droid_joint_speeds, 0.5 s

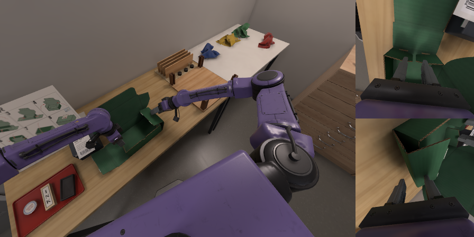R joints 85 52 65 99 -65 -16 23, 558 -115 81, 39 66 -64, -25 75 62, 48. L joints 89 37 71 102 -71 -84 18, 474 122 76, 1 0 -100, 95 30 1, 37. Torso joints 773. Base. Camera 110 -33 695, 48 -24 -84, -45 -89 0

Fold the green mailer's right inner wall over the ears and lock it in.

[0.10, -0.19, -0.06, 0.15, -1.53, -0.27, 1.65, 0.49, 0.00, 0.00, 0.01, 0.00, 0.00, -0.01, 0.01, 0.60, -0.003, 0.000, 0.000, 0.000]
